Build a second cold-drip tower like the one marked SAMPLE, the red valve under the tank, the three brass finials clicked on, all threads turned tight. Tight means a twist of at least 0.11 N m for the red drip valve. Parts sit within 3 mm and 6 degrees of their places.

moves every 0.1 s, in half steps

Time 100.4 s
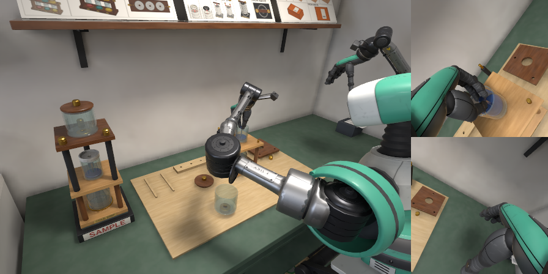C528 R644560494500600500463500593096t515488623i521606624m504606625r487607622l472604602e711572458 L544606486501600505512505401004t515462624i524444625m506443625r490457556l478458551e514583384

L501500496t499491497i499504499m500507497
Lt500497499i499501500m500502499
Lt500501500i500499500m500499500
Lt500501500i500499500m500499500
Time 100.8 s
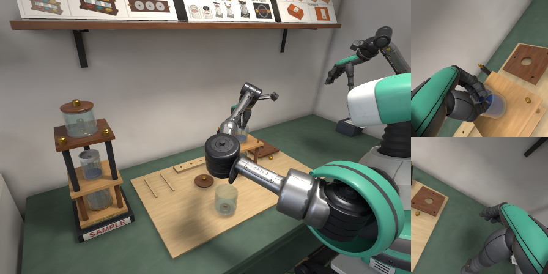C528 R644560494500600500463500593096t515488623i521606624m504606625r487607622l472604602e711572458 L544607486501600505512505401007t515464624i524443625m505441625r490457556l478458551e514583384

Lt500502500i500498500m500498500
Lt500502500i500498500m500498500
Lt500502500i500497500m500497500
Lm500497500
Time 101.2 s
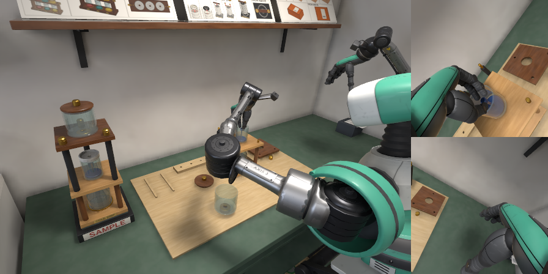C528 R644560494500600500463500593096t515488623i521606624m504606625r487607622l472604602e711572458 L545606486501600505512505401011t515466624i525440625m506440625r490457556l478458551e514583384

Lm500497500
Lm500497500
L500498500
L500478500t500502500
L503458497t500504500i500498500m500496501r500500501l500500501
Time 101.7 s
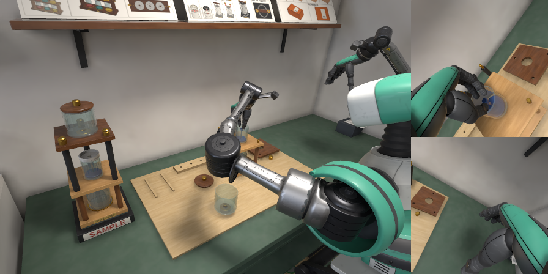C528 R644560494500600500463500593096t515488623i521606624m504606625r487607622l472604602e711572458 L544604486501600505512504401014t515467624i525439625m506437624r490457556l478458551e514582384

L522454486t500509500i500492500m500492501r500502503l501502503
L543470473t500514500i500486500m500487500r500503504l501503504
L566490455497500501500t500518500i499482500m501484500r500502507l500501503e496488492
L580506445t500519500i499481500m501483500l500501502e496488492
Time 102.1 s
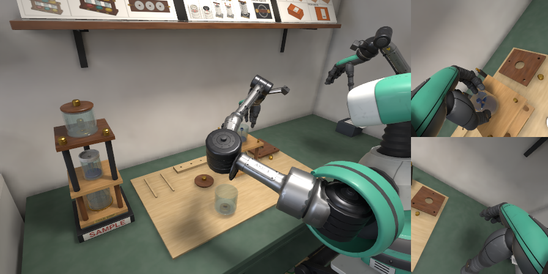C528 R644560494500600500463500593096t515488623i521606624m504606625r487607622l472604602e711572458 L554599480501600504512504401045t515483624i524423625m506422625r490460562l478460555e515579384

L587524443t500518500i499483500m501484500r500500504l500500502
L586540447498500499500m500490500r500500502
L579560455496500499500i500494500r500500502l501500502
L570574463
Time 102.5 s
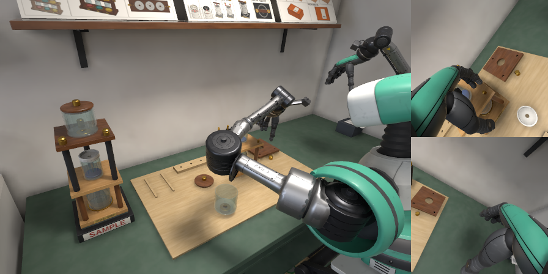C528 R644560494500600500463500593096t515488623i521606624m504606625r487607622l472604602e711572458 L571608470501600503513503401073t515497624i524409625m506409625r490460565l479461557e515580384

L560586472496500501500l500500502e507526515
L552594478l500500502e509530516
L539600484e505536510
L525604488
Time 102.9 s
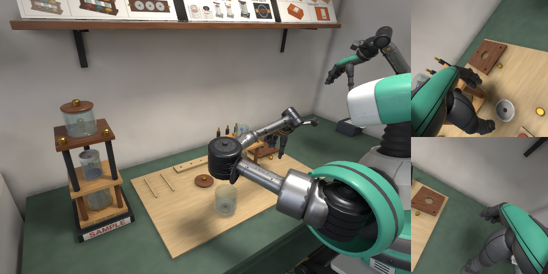C528 R644560494500600500463500593096t515488623i521606624m504606625r487607622l472604602e711572458 L580628466500600501513501401074t515498624i524409625m506409625r490460566l478461559e516586387

L506606494498500499500
L492604499
L487590502
L491570501e498528493
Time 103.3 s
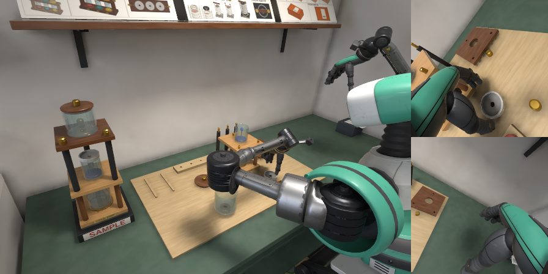C528 R644560494500600500463500593096t515488623i521606624m504606625r487607622l472604602e711572458 L579647466500600500513500401074t515498624i524409625m506409625r490460566l478461559e516596386

L496538501
L498514499
hold
hold
hold
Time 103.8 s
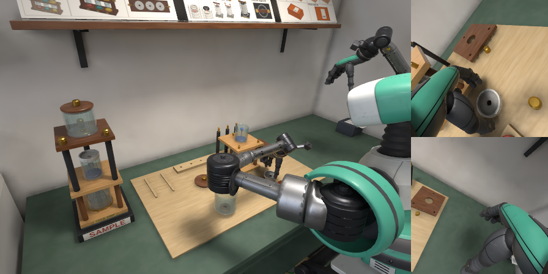C528 R644560494500600500463500593096t515488623i521606624m504606625r487607622l472604602e711572458 L579650466500600501513500401074t515498624i524409625m506409625r490460566l478461559e516598386

L500512500
L500524500
L502532501
L500528500
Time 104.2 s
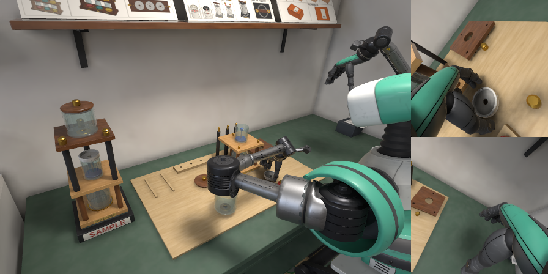C528 R644560494500600500463500593096t515488623i521606624m504606625r487607622l472604602e711572458 L579654466500600500513500401074t515498624i524409625m506409625r490460566l478461559e516600386

L500518500
hold
L500500500
Lt500496500i500503500m500503500
Lt500490500i500508500m500509500
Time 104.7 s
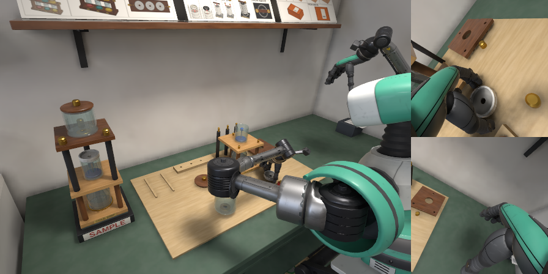C528 R644560494500600500463500593096t515488623i521606624m504606625r487607622l472604602e711572458 L579657466500600501513500401071t515496624i524410625m506410625r490460566l478461559e516601386

Lt500488500i500512500m500512500
Lt500495500i500502500m500502500
Lt501484499i500507500m500506499r500500498l501500499
Lt502472495i499511499m500512497r500500497l501500497
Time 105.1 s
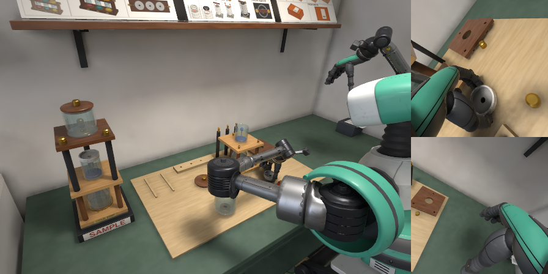C528 R644560494500600500463500593096t515488623i521606624m504606625r487607622l472604602e711572458 L579657466500600501513500401054t515486624i524417626m506417625r490460565l479461559e516601386

L501494498t503465492i499518498m500518496
L497470497t502468492r500500497
L494438494i498518497m499519496r500500497l500500498
L486408487t501472494i498516498m499516497l501500498e482454485
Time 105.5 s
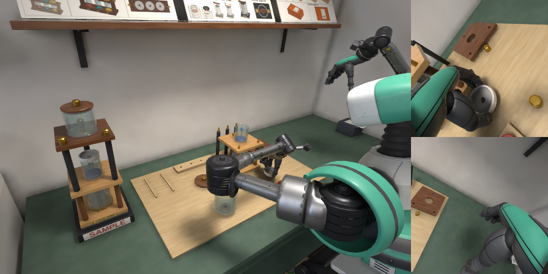C528 R644560494500600500463500593096t515488623i521606624m504606625r487607622l472604602e711572458 L578649465500600501513501401052t515485624i524419625m506418625r490460561l479461555e515599385

L479394480t501477496i498512499m500513498r500500497l500499498e478444478
L470386481t501481497i499510499m500510498l500499498e478444473
L466384488t500485498i499507500m500508499r500499497l500500498e483448475
L463386502t500488498i500506499m500507499l500499498e491452484
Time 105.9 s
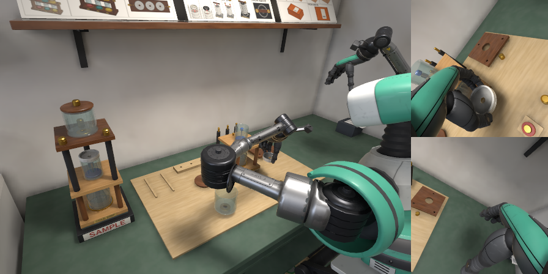C528 R644560494500600500463500593096t515488623i521606624m504606625r487607622l472604602e711572458 L572627462500600501513501401053t515486625i524418626m506418625r490460559l479460553e511589380

L457388519t500489499m500506499r500499498l500499498e497454490
L456394536t500487498m500507498r500499498e507458504
L454400548t501483497i499508499m500509498l500499499e511460510
L449410556t501480497i499509499m500510498r500499499
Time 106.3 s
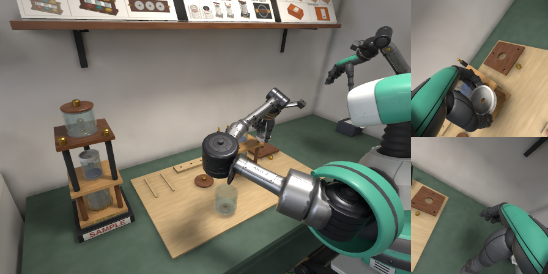C528 R644560494500600500463500593096t515488623i521606624m504606625r487607622l472604602e711572458 L563606469500600501513500401053t515487624i524419625m506418625r490458556l478458551e512580380

L440420564r499498499
L429444571t501480497
L424468573
L432502561
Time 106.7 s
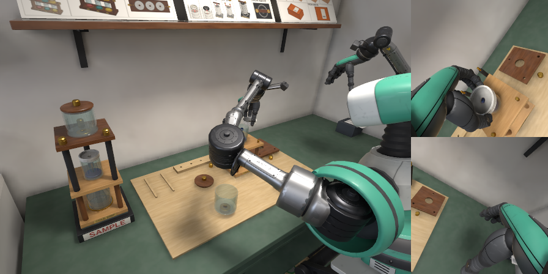C528 R644560494500600500463500593096t515488623i521606624m504606625r487607622l472604602e711572458 L551596481501600500513500401053t515486624i524419625m506418625r490457556l478458551e516576386

L450524542
L474524521e499508502
L489510507e498498495
Le498498495
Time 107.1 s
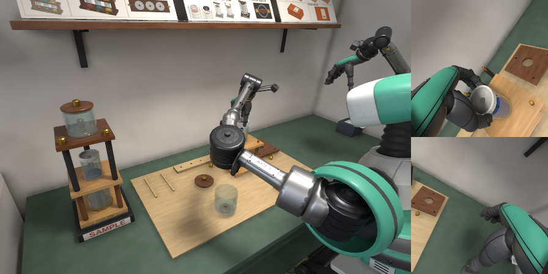C528 R644560494500600500463500593096t515488623i521606624m504606625r487607622l472604602e711572458 L544600487500600500513500401053t515486624i524419625m506418625r489457556l478458551e517578387

hold
hold
L503502499
L503506499499500502500
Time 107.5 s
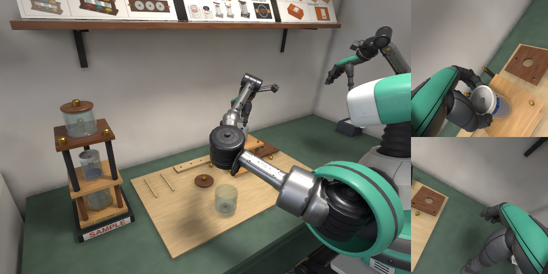C528 R644560494500600500463500593096t515488623i521606624m504606625r487607622l472604602e711572458 L544600487500600501513501401053t515486624i524419625m506418625r489457556l478458551e517578387

L503510497
L501512498499500502500
L501516498
L500518500
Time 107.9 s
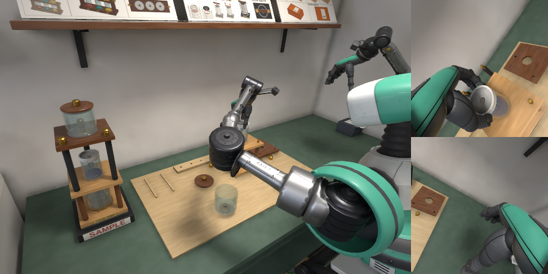C528 R644560494500600500463500593096t515488623i521606624m504606625r487607622l472604602e711572458 L544603487499600500513500401053t515486624i524419625m506418625r489457556l478458551e517579387

L500512500
hold
hold
Lt501485498i499507500m500507499
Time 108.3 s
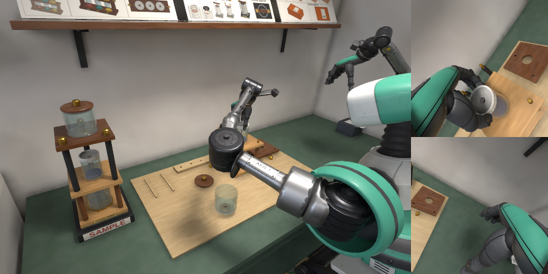C528 R644560494500600500463500593096t515488623i521606624m504606625r487607622l472604602e711572458 L544604487499600500513500401053t515486624i524419625m506418625r489457556l478458551e516579387

Lt500495500i500502500m500503500
Lt500501500i500499500m500499500
Lt500501500i500499500m500499500
Lt500502500i500498500m500498500
Lt500502500i500498500m500498500
Lt500506500i500495500m500494500r500501501l500501501
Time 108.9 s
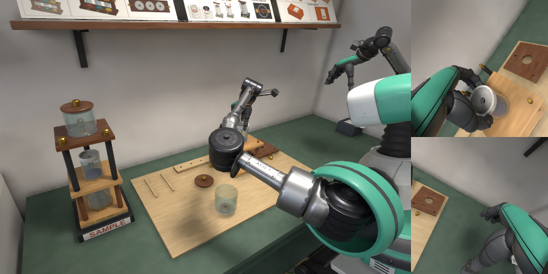C528 R644560494500600500463500593096t515488623i521606624m504606625r487607622l472604602e711572458 L544604487499600500513500401059t515490624i524416625m506415625r489457556l478458551e516579387

Lt500508500i500493500m500493500r500501502l500500503
Li500495500m500495500r500502506l500501504
Lr500501504l501503504
L500496500t500501500r501503504l501502505
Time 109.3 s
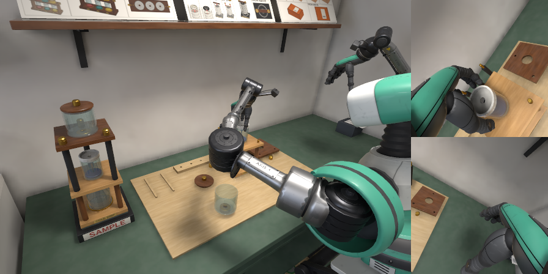C528 R644560494500600500463500593096t515488623i521606624m504606625r487607622l472604602e711572458 L544604487499600500513500401072t515497624i524410625m506410625r490459561l478460555e516579387

L499474502r500501505l501500503
L497452509t500497500i500503500m500503500r500500505l501500504
L489450545t500491500i500509500m500508500
L480466582503500499500t500488500i500513500m500512500
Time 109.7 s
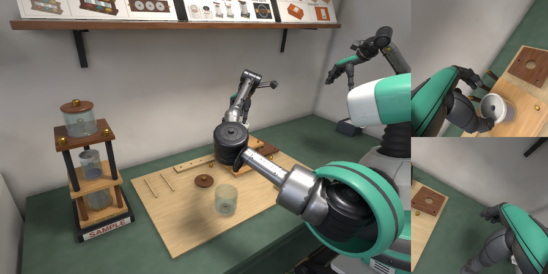C528 R644560494500600500463500593096t515488623i521606624m504606625r487607622l472604602e711572458 L543596492499600500513500401062t515492624i524416625m506415625r490460566l479461560e520576390

L482494606506500500500t500488500i500512500m500512500
L489514611511500499500t500489500i500512500m500512500
L503542602510500501500t500490500i500505500m500507500
L512564589510500501500i500505500m500505500e585512555
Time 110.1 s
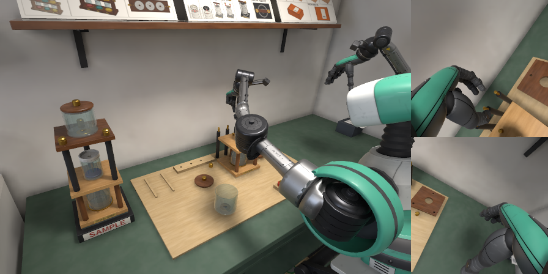C528 R644560494500600500463500593096t515488623i521606624m504606625r487607622l472604602e711572458 L541601513500600504512504401036t515479624i524428625m506427625r490460566l479461560e536576404

L512574563t500497500m500504500e565516537
L505562540m500502500e540520520
L502540520t501491498i499506499m500506498r500500498l500500498e518516508
Lt500498500i499501500m500501500r500500499l500500499e504510501
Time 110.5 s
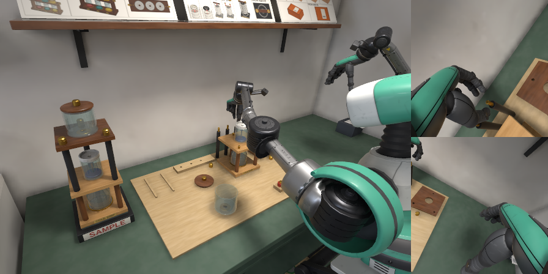C528 R644560494500600500463500593096t515488623i521606624m504606625r487607622l472604602e711572458 L543612520500600507512507401026t515473624i524432625m506432624r490460565l479461559e547579410

Lt500501500r500500501
Lt500504501r500500501l500500501
hold
hold
hold
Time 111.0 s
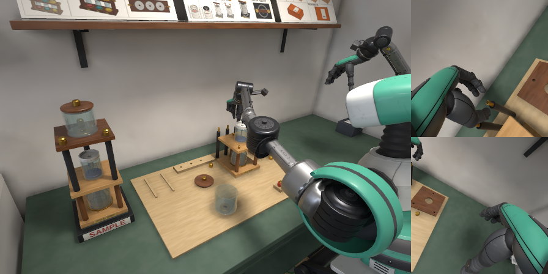C528 R644560494500600500462500593096t515488623i521606624m504606625r487607622l472604602e711572458 L543612521499600507513507401030t515476625i523431625m506431625r490460566l478461560e546580410

L501518498
L501536498
L501552498501500498500
L500552500
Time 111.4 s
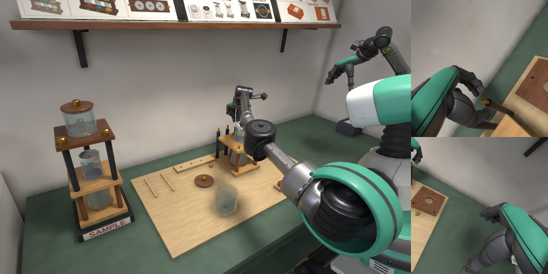C528 R644560494500600500463500593096t515488623i521606624m504606625r487607622l472604602e711572458 L543617520500600507513507401030t515476625i523431625m506431625r490460566l478461560e544583409

L498552499
L503542499
L501526498
L500510500
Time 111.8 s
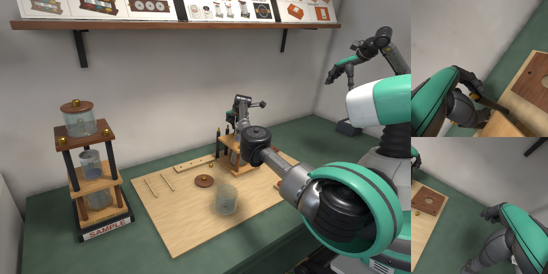C528 R644560494500600500463500593096t515488623i521606624m504606625r487607622l472604602e711572458 L543626520500600508513507401030t515476625i523431625m506431625r490460566l478461560e541587408

hold
Lt500496500i501502500m500503500
Lt500494500i501505500m500505500
Lt500494500m500505500
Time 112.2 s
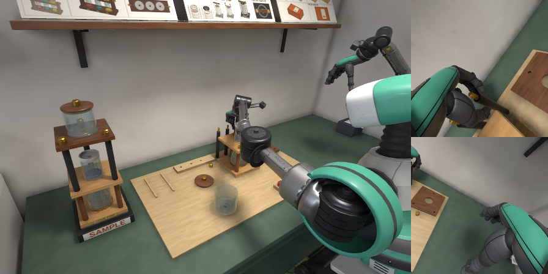C528 R644560494500600500463500593096t515488623i521606624m504606625r487607622l472604602e711572458 L543627520500600508513507401027t515474625i524432625m506432625r490460566l478461560e542587408

Lt500495500i500505500m500505500
Lt500496500i500505500m500505500
Lt500495500i500505500m500505500
Lt500495500i500505500m500505500
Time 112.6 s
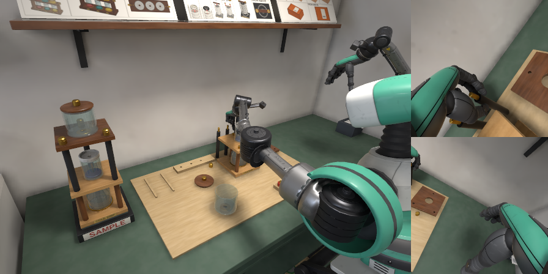C528 R644560494500600500463500593096t515488623i521606624m504606625r487607622l472604602e711572458 L543626520500600508513507401014t516468625i524439625m506439626r490460566l478461560e542587408

Lt499500500i500505500m500501500
Lt500496499i499502500m500502499
Lt500491497i499503499m500503498r500500498l501500498
L501496498t501489496i499502498m500504498r500500497
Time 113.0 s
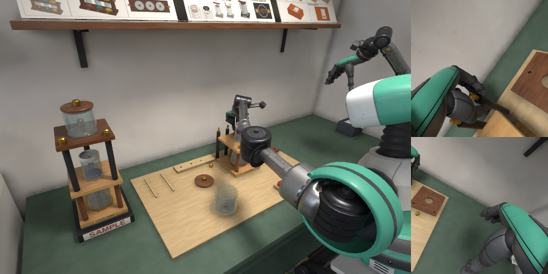C528 R644560494500600500463500593096t515488623i521606624m504606625r487607622l472604602e711572458 L543626520500600508513507401012t515467625i524441626m506441626r490460566l479461559e542587408

L501478498t501492497m500503498l501500497
L503456499t501493498r500500497l501500497
L520432496i499504499r500500497
L541418493m500504499l500500498e513456498
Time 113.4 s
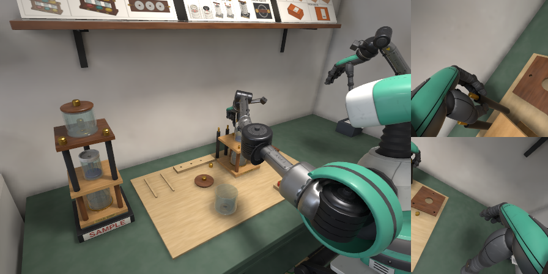C528 R644560494500600500463500593096t515488623i521606624m504606625r487607622l472604602e711572458 L544619520500600508513507401011t515466624i524440625m506440625r490460562l479461556e542584409

L566412487r500500497l500500498
L579416479l500500498
L581424462t500492498r500499497l500499498
L571424446t501491497m500504498l500499498
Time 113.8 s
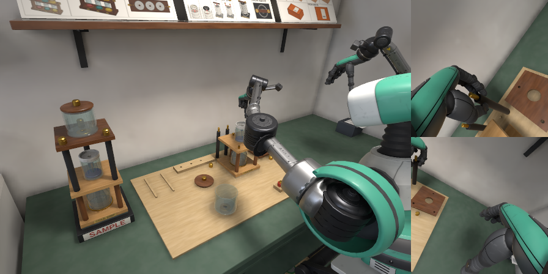C528 R644560494500600500463500593096t515488623i521606624m504606625r487607622l472604602e711572458 L558603516500600508513508401011t515466624i524440625m506441625r490460559l479460553e543575407

L556426428500500500500t501490497i499505498m500505498r500499498e459454467
L542430415r500499498l500499499
L525434403l500499499
L510440398r499499499
